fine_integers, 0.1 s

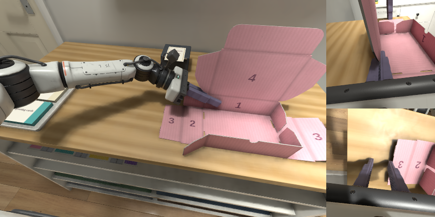R 446 -439 28, -1 14 -99, -2 99 14, 40. L 515 -98 36, -2 -93 -37, -100 -1 7, 1. Base. Head 10 48. Camera 147 14 382, 66 12 -74, 17 -98 0
44553,-43934,2800,355,-31233,-2243,3972,51503,-9815,3622,15109,-14278,9503,132,0,0,0,1742,8361

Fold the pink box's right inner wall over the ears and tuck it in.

44580,-43670,3438,364,-31113,-3754,4009,51473,-9931,3433,15138,-14310,9487,0,1,2,2,1718,8332
